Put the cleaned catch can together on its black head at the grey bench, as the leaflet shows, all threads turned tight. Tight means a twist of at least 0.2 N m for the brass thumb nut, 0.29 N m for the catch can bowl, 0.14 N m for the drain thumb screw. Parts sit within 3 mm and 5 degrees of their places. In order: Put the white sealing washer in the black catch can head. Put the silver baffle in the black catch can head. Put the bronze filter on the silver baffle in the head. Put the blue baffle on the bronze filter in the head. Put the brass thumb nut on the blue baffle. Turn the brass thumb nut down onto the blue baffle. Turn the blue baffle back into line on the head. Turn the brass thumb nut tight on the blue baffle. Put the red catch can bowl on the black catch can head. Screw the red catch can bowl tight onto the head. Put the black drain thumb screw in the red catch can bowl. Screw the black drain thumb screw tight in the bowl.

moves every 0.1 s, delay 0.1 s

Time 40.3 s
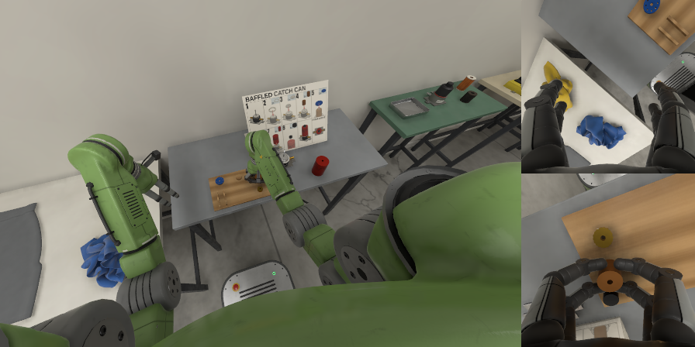C557 R500676362500600500400500497007t519491632i518515631m482510633r482493632e533621292 L413631328490597524581522446126t518574647i518426647m482426647r482574647e445612253 E483557

Ri500491496m500488493
hold
hold
hold
R502491500501500500500
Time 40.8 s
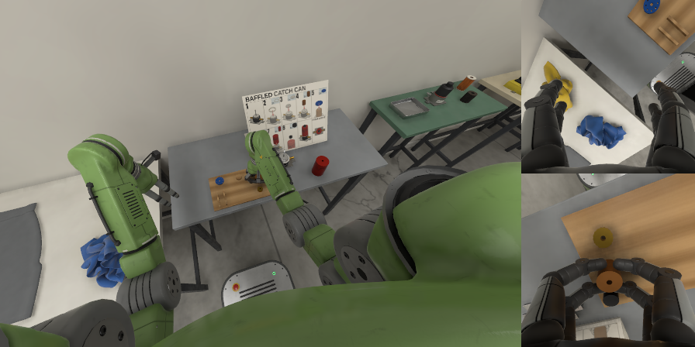C557 R500676362500600500400500497007t519491631i518514631m482509632r482493632e533621292 L413631328490597524581522446126t518574647i518426647m482426647r482574647e445612253 E483557

R505482501502500501500
R508474504507500503500
R512472506511500505500
R515471509515500506500
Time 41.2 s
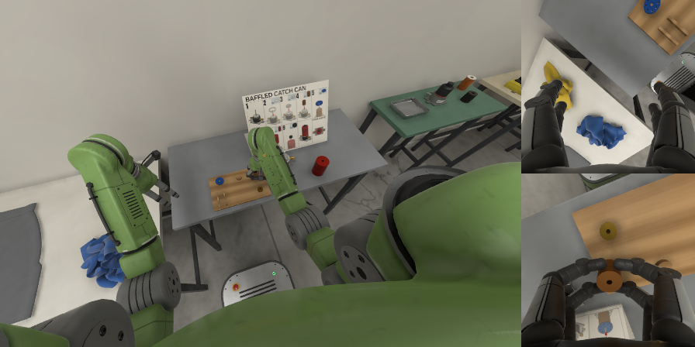C557 R503668363497600507400497497007t519491631i518514631m482509632r482493632e535620290 L413632328490597524581522446126t518574647i518426647m482426647r482574647e445612252 E483557

R517472512516500505500
R522470518515500504500
R528468524512500502500
R532471528503500498500
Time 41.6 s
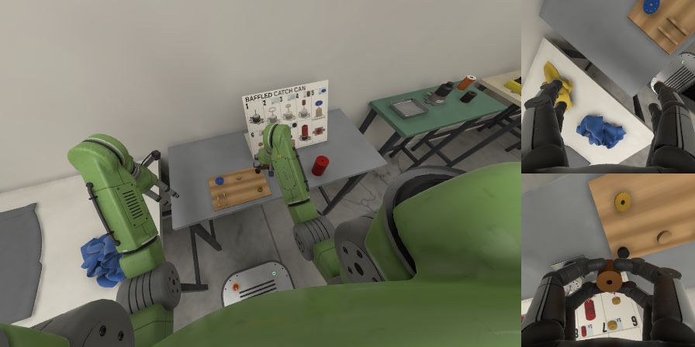C557 R511656371490595528401491495007t519491631i518514631m482509632r482493632e539622284 L413631328490597524581522446126t518574647i518426647m482426647r482574647e444612253 E483557

R532476529493500495500
R528484526486501494500
R523491522484501494500
R519496518485500496500
